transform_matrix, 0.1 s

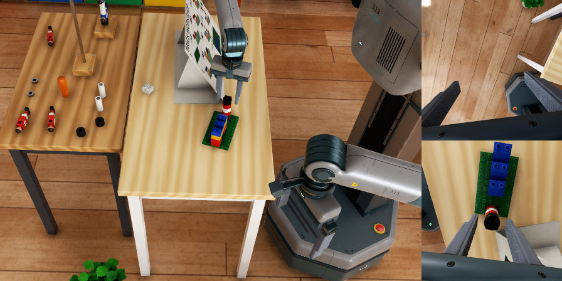R 451 -273 109, 0 0 -100, 73 -68 0, 54. L 635 369 403, 0 0 -100, 0 -100 0, 128. Base. Camera 1077 724 1365, -31 -53 -79, -89 44 5
right matrix: 0.682 0.731 0.004 0.451 0.731 -0.682 -0.002 -0.273 0.001 0.004 -1.000 0.109; gripper: 0.054
left matrix: 1.000 0.000 -0.003 0.635 0.000 -1.000 -0.001 0.369 -0.003 0.001 -1.000 0.403; gripper: 0.128
base: 0.000 0.000 0.000

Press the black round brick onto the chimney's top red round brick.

right matrix: 0.682 0.731 0.004 0.450 0.731 -0.682 -0.002 -0.269 0.001 0.005 -1.000 0.144
left matrix: 1.000 0.000 -0.003 0.635 0.000 -1.000 -0.001 0.370 -0.003 0.001 -1.000 0.403
